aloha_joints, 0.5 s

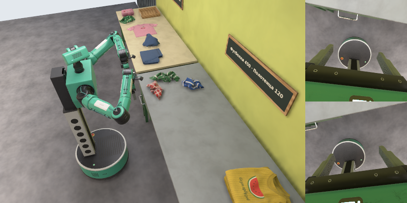R joints 103 55 -80 127 104 -100 74, 446 -223 1139, 8 0 -100, 0 -100 0, 110. L joints 110 33 -88 121 105 -91 89, 447 78 1142, 10 0 -99, 0 -100 0, 110. Torso joints 650. Base. Camera 345 -1604 2297, 13 73 -68, 97 -23 -6
[1.926, 0.568, -1.544, 2.110, 1.836, -1.595, 1.553, 1.00, 1.799, 0.956, -1.405, 2.214, 1.811, -1.747, 1.284, 1.00, 0.650, 0.000, 0.000, 0.000]

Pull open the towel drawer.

[1.873, 0.551, -1.621, 2.193, 1.685, -1.609, 1.428, 0.90, 1.799, 0.956, -1.405, 2.214, 1.811, -1.747, 1.284, 1.00, 0.650, 0.000, 0.000, 0.000]
